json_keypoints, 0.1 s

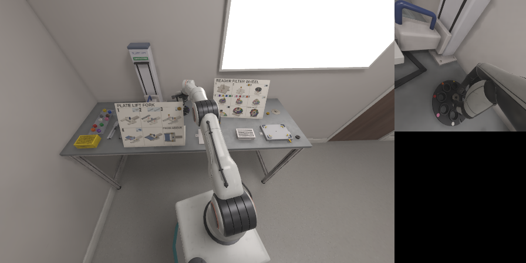R 921 -17 40, 0 0 -100, 99 17 0, 10, tips 22 44 176, 22 89 177, 9 62 102, -14 57 92, -30 55 83. Base. Camera 17 132 767, 62 -20 -76, -31 -95 0
{"arm": {"points": [920.7, -16.4, 160.2, 906.1, -19.5, 40.1, 936.0, -14.3, 40.2], "thumb": [21.6, 43.7, 175.6], "index": [22.3, 89.1, 176.9], "middle": [9.0, 61.6, 102.5], "ring": [-14.3, 57.4, 91.9], "little": [-29.9, 55.4, 83.0]}, "base": [0.0, 0.0, 0.000]}

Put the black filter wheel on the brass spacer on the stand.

{"arm": {"points": [920.5, -16.9, 154.1, 906.8, -19.7, 34.1, 934.8, -14.9, 34.1], "thumb": [21.6, 39.7, 176.6], "index": [21.3, 93.1, 177.9], "middle": [9.0, 61.6, 101.5], "ring": [-14.3, 57.4, 90.9], "little": [-29.9, 55.4, 82.0]}}
